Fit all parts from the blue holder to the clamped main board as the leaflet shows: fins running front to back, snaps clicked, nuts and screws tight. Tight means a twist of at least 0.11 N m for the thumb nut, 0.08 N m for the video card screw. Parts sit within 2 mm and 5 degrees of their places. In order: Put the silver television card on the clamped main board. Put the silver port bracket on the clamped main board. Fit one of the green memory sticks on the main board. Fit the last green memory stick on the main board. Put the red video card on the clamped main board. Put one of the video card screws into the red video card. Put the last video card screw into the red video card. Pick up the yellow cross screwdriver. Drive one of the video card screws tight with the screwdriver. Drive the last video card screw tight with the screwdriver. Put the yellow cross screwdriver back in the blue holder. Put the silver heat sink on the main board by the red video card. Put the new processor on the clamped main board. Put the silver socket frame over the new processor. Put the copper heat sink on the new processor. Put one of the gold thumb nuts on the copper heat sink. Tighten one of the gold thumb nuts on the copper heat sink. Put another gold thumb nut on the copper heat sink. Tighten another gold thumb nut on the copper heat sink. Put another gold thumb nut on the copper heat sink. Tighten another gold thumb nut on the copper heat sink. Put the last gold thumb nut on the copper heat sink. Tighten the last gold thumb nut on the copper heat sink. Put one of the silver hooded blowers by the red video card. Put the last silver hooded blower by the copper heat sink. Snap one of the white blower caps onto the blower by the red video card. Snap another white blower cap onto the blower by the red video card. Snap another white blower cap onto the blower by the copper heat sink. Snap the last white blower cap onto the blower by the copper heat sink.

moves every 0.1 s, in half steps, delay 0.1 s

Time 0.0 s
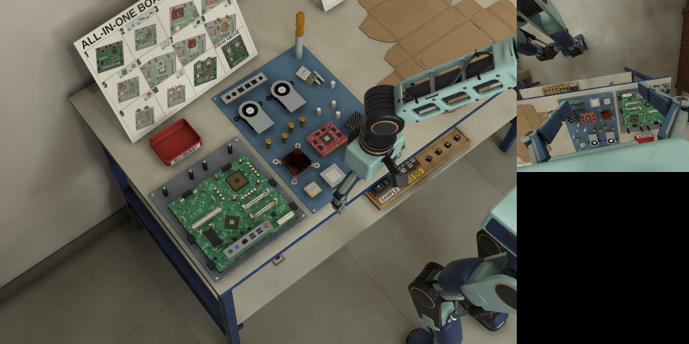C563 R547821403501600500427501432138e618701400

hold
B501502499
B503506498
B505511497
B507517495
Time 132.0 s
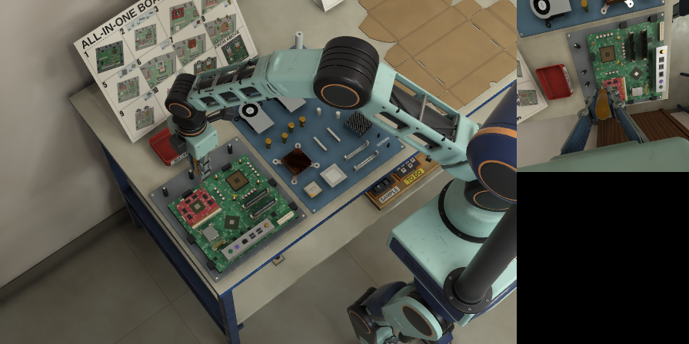C563 R460852432501600500564499423018e529734409

R499506498498534501500
R499506498499534498500
R499506496500534500500
R501506494501536502500
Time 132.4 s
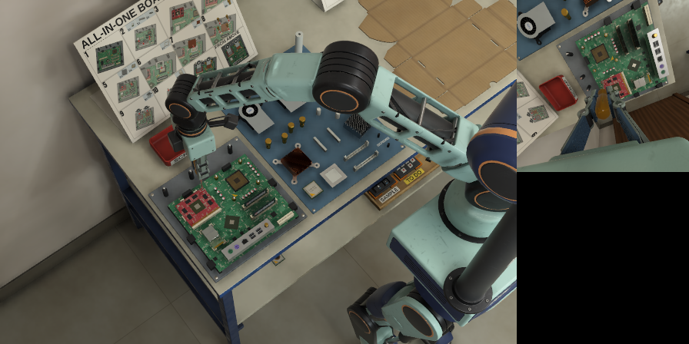C563 R460852431501600500542499409018e529734407

R499506496500544500500
R499506498497548500500
R499506498497538500500
R499506496500526500500
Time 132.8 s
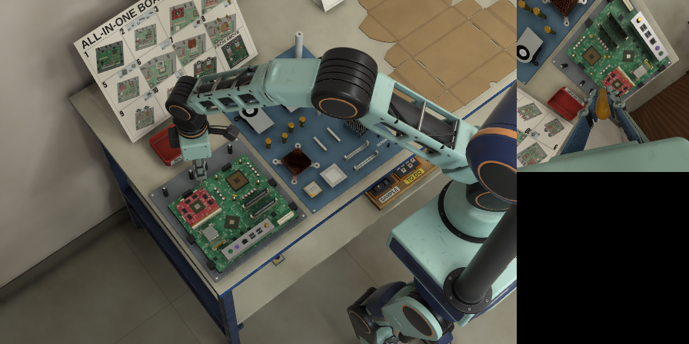C563 R460852431500600500512500401018e528734404

R500500500500494500500
hold
hold
hold
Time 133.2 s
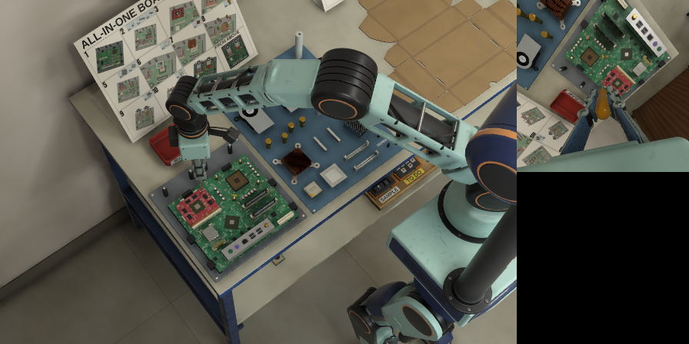C563 R460852431500600500509500400018e528734404

hold
R500502500
R500504500
R500506500500508500500
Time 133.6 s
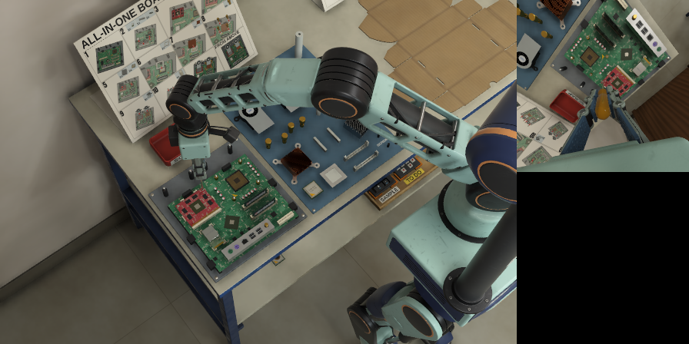C563 R460852431500600500509500400018e528734404

R500506500500514500500
R500506500500510500500
hold
hold
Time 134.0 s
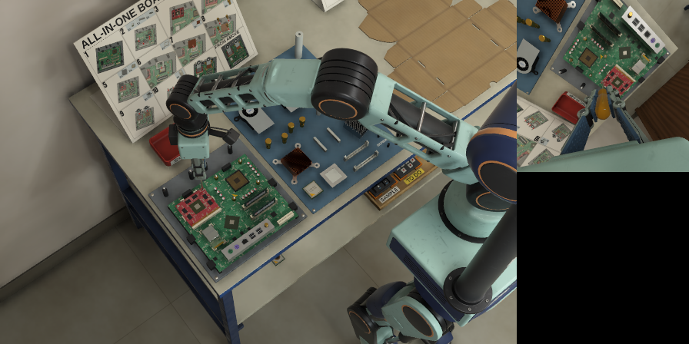C563 R460852431500600500503500400018e528734404

R500506500500504500500
R500506500500508500500
hold
hold
